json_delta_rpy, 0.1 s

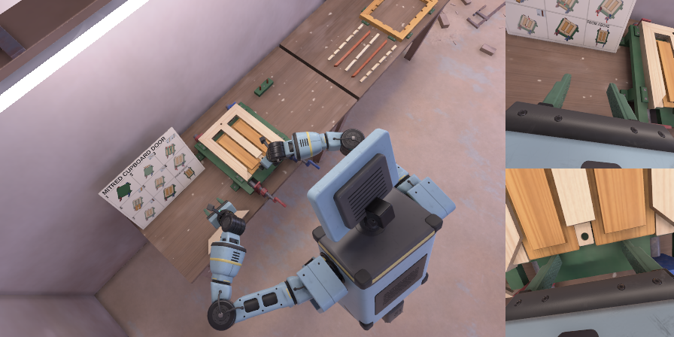R 607 56 900, 24 5 -97, 23 -97 0, 102. L 541 395 1004, 73 10 -67, 14 -99 0, 62. Base. Camera 121 423 2360, 32 -18 -93, -57 -82 -3

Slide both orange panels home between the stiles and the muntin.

{"right": {"position": {"x": 0.5, "y": 0.5, "z": 0.1}}}
